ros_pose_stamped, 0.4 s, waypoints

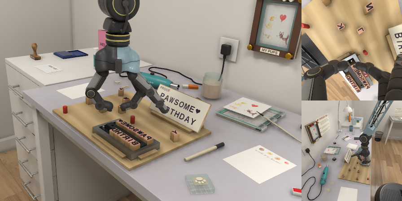R 544 -125 62, 0 0 -100, 81 -58 0, 18, tips 0 -22 158, 30 124 157, 0 20 160, -30 124 157. Base. Camera 75 -712 399, 66 65 -38, 72 -70 5
pose: {position: {x: 0.5438, y: -0.1253, z: 0.0623}, orientation: {x: -0.889, y: -0.458, z: 0.001, w: 0.000}}
gripper: {position: 0.0180}
thumb: {thumb_x: 0.0000, thumb_y: -0.0218, thumb_z: 0.1579}
index: {index_x: 0.0303, index_y: 0.1243, index_z: 0.1574}
middle: {middle_x: 0.0000, middle_y: 0.0196, middle_z: 0.1603}
ring: {ring_x: -0.0303, ring_y: 0.1244, ring_z: 0.1568}
base: {forward: 0.0000, left: 0.0000, turn_left: 0.000}

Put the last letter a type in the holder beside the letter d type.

pose: {position: {x: 0.5949, y: -0.0682, z: 0.0616}, orientation: {x: -0.986, y: -0.168, z: -0.002, w: -0.005}}
thumb: {thumb_x: 0.0000, thumb_y: -0.0220, thumb_z: 0.1580}
index: {index_x: 0.0303, index_y: 0.1258, index_z: 0.1558}
middle: {middle_x: 0.0000, middle_y: 0.0197, middle_z: 0.1602}
ring: {ring_x: -0.0303, ring_y: 0.1239, ring_z: 0.1573}
